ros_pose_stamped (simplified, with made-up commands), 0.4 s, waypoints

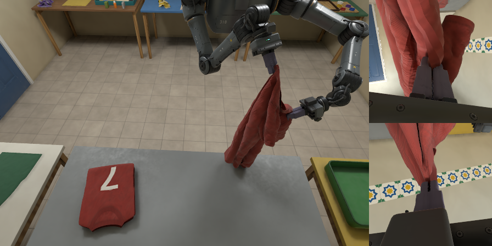R 534 82 1477, 65 35 -67, -36 92 14, 2. L 569 209 1268, 22 -92 -34, 95 13 27, 6. Base. Camera 1201 -210 1937, -64 -4 -76, -6 100 0
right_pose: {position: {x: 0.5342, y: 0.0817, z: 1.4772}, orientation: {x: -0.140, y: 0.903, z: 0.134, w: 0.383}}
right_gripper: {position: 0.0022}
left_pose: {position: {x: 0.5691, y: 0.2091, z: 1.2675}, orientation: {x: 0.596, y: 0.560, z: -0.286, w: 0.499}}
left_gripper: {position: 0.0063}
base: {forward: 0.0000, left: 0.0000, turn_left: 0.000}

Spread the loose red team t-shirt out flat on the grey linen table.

right_pose: {position: {x: 0.5327, y: 0.0736, z: 1.4752}, orientation: {x: -0.088, y: 0.910, z: 0.159, w: 0.373}}
right_gripper: {position: 0.0034}
left_pose: {position: {x: 0.5885, y: 0.2203, z: 1.3175}, orientation: {x: 0.660, y: 0.473, z: -0.244, w: 0.531}}
left_gripper: {position: 0.0003}
base: {forward: 0.0000, left: -0.0003, turn_left: 0.000}
